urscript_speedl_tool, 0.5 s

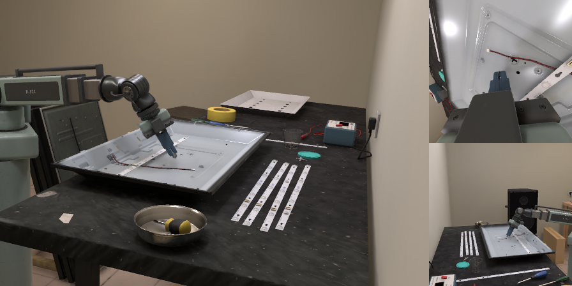R -104 381 1379, 53 85 4, -80 52 -29, 3. Camera 433, 2 24 97, 100 -7 0

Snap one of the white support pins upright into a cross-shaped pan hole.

speedl(in_tool([0.015, 0.012, -0.008, -0.16, 0.39, -0.56]), a=5)
rq_move(255)
